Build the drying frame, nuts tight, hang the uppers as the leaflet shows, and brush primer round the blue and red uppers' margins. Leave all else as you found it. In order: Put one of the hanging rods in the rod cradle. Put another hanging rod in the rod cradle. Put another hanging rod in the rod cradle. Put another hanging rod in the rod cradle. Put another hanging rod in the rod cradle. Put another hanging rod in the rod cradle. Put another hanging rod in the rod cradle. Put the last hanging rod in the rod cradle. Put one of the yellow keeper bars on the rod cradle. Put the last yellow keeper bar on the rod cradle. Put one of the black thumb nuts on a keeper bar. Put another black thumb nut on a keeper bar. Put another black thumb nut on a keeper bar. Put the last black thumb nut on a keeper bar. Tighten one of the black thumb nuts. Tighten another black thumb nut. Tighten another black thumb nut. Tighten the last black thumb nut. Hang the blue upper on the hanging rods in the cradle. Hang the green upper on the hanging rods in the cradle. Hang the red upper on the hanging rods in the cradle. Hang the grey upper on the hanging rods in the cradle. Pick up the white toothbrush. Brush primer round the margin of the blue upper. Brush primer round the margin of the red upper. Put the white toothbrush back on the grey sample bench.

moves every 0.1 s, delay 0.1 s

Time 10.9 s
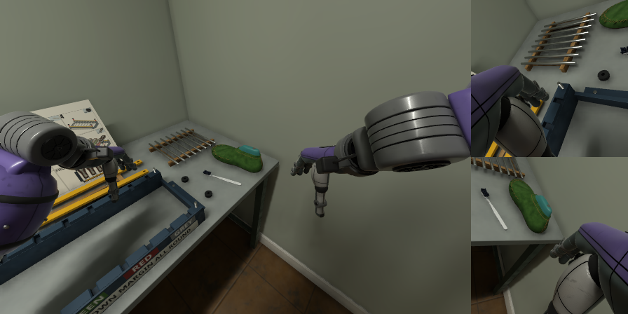C537 R541572320500600500489500599096t515488623i521606624m504606625r487607622e608495266 L426583338500600500511500401096t515512623i521394624m504394625r488393622e401577258 E493537

hold
R500497500 L500496500
R500489500e498487497 L500488500e502491500
R500479500501500500500e497476496 L500478500501500500500e504482500
R500473500e497470495 L500473500e504477499
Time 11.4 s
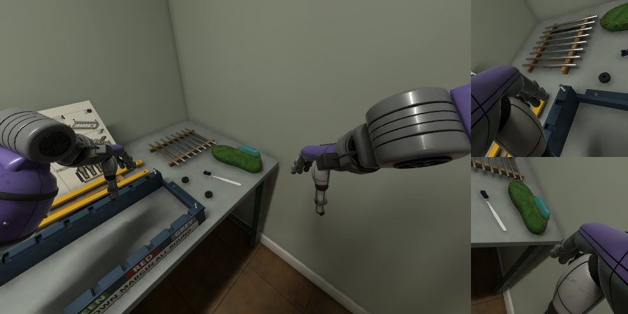C537 R541571321500600501489500599096t515488623i521606624m504606625r487607622e608496266 L426582339500600500512500401096t515512623i521394624m504394625r488393622e401578260 E493537

R500472500e497470494 L500472500e504475500
R500474500e496471495 L500474500e504475499
R500480500e496473498 L500480500500500500500e504478497
R500485500e495476500 L500486500e504480494
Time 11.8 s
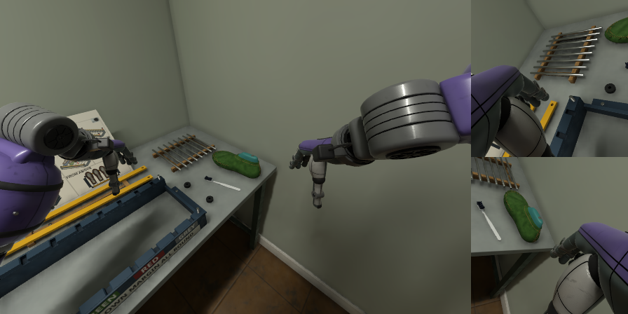C537 R541570324500600501489499599096t515488623i521606624m504606625r487607622e606494267 L425581342500600501512501401096t515512623i521394624m504394625r488393622e402578263 E493537

R500494500499500500500e496482504 L500495500499500500500e505486493
R500501500 L500502500
hold
hold
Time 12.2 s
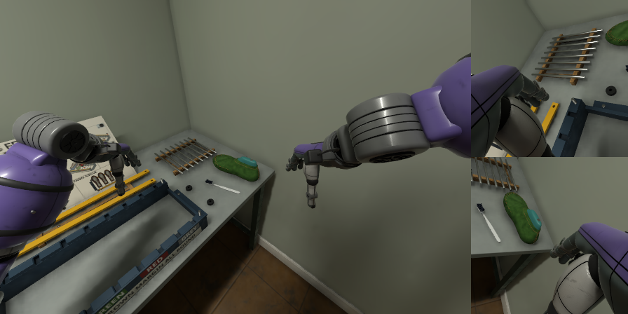C537 R541575327500600500488500599096t515488623i521606624m504606625r487607622e604493271 L425586345500600500511500401096t515512623i521394624m504394625r488393622e404579263 E493537

L500497500
hold
R501499501
R504497502
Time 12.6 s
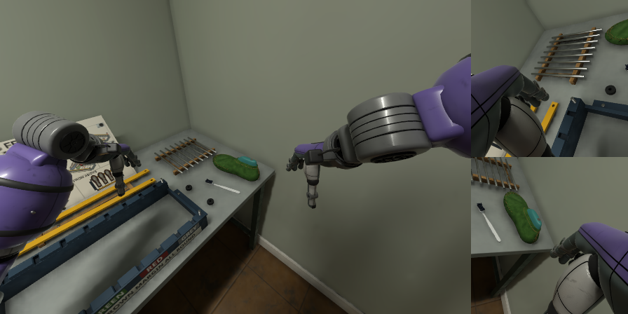C537 R541575327500600500488500599096t515488623i521606624m504606625r487607622e604493271 L425586345500600500511500401096t515512623i521394624m504394625r488393622e404579263 E493537

R511494503501501499500
R519491504502502499500
R526489505502502499500e519512480
R530488505501502499500e522516477
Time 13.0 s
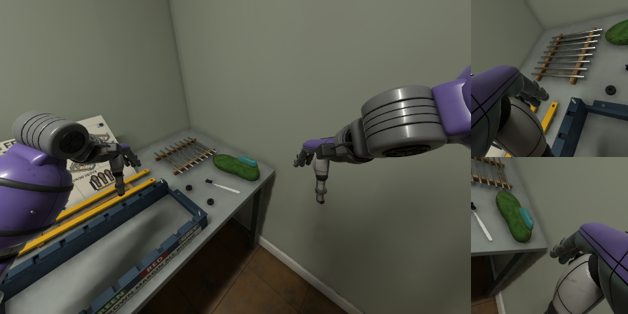C537 R547572328501600502490498600096t515488623i521606624m504606625r487607622e607494267 L425586345500600500511500401096t515512623i521394624m504394625r488393622e404579263 E493537

R532489504501501499500e524521475
R533490502501499500500
R530494499500497501500
R525497498499494502500
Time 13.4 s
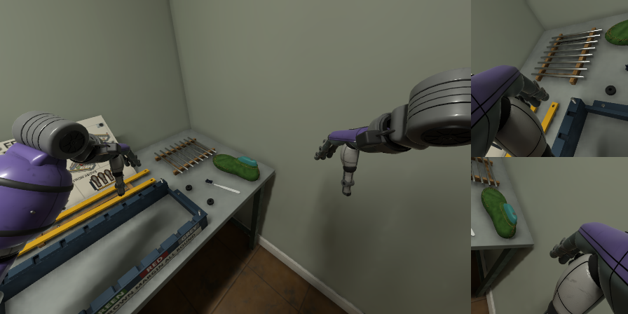C537 R560568330501600503490497599096t515488623i521606624m504606625r487607622e617503256 L425586345500600500511500401096t515512623i521394624m504394625r488393622e404579263 E493537

R516500497499491504500e518547483
R505503497499487505500e514554491
R494505497500482506500e507554501
R484504499501478506500e502551507 Le500499500
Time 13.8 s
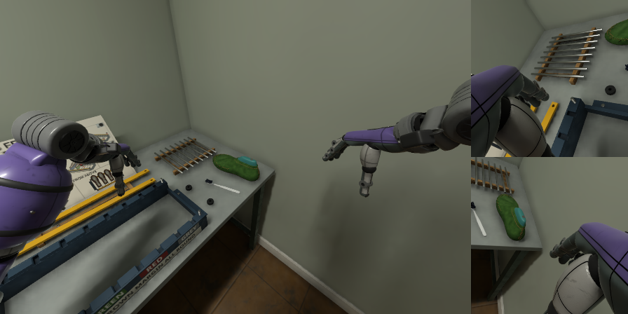C537 R565568328494600501475497597096t515488623i521606624m504606625r487607622e625523249 L425586345500600500511500401096t515512623i521394624m504394625r488393622e403579264 E493537

R474503500503475506500e496549515
R467502500504474505500e491546523
R463493501507473504500e487537526
R461494500508473504500e484532528
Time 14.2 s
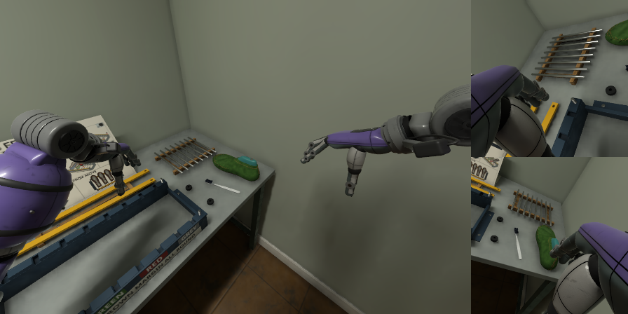C537 R553568328485599502442489580096t515488623i521606624m504606625r487607622e624545255 L425585345500600500512500401096t515512623i521394624m504394625r488393622e403579264 E493537

R461492499509474503500e483524529
R464491498508476502500e483518528
R469489498508480502500e484512524
R476492498507485502500e487508518
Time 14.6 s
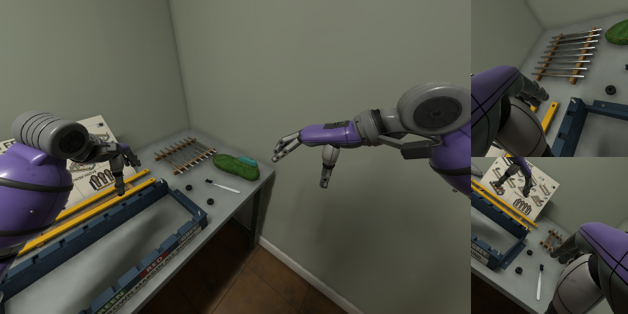C537 R537565328479597508417478551096t515488623i521606624m504606625r487607622e617556267 L425585345500600500512500401096t515512623i521394624m504394625r488393622e404579263 E493537

R484495498505489501500e491505512
R492497499502494501500
hold
R500500500
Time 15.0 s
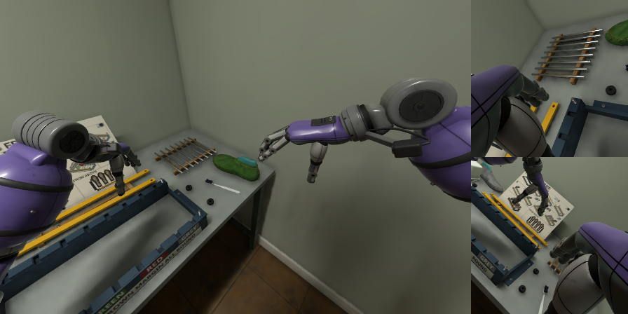C537 R530563328476597510411474538096t515488623i521606624m504606625r487607622e613558273 L425586345500600500512500401096t515512623i521394624m504394625r488393622e404579263 E493537

hold
hold
R490500498
R478500497
R467500496
